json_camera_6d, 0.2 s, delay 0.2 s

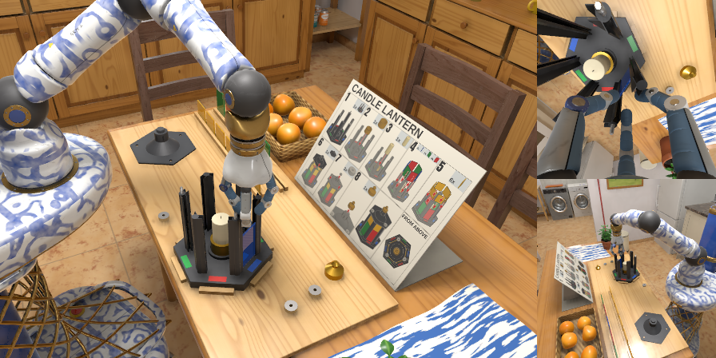R -39 63 881, -3 79 62, 84 35 -41, 27, tips 0 -20 146, 19 11 146, -19 11 146. Base. Camera 763, 3 -79 -61
{"arm": {"position": [-0.039, 0.063, 0.881], "rotation": [0.537, -0.511, 0.672, 0.844, 0.349, -0.409], "gripper": 0.027, "thumb": [0.000, -0.020, 0.146], "index": [0.019, 0.011, 0.146], "middle": [-0.019, 0.011, 0.146]}, "base": [0.000, 0.000, 0.000]}

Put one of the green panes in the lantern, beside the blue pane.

{"arm": {"position": [-0.034, -0.016, 0.880], "rotation": [0.468, -0.538, 0.701, 0.883, 0.311, -0.351], "gripper": 0.026, "thumb": [0.000, -0.020, 0.146], "index": [0.019, 0.011, 0.146], "middle": [-0.018, 0.010, 0.146]}, "base": [0.000, 0.000, 0.000]}
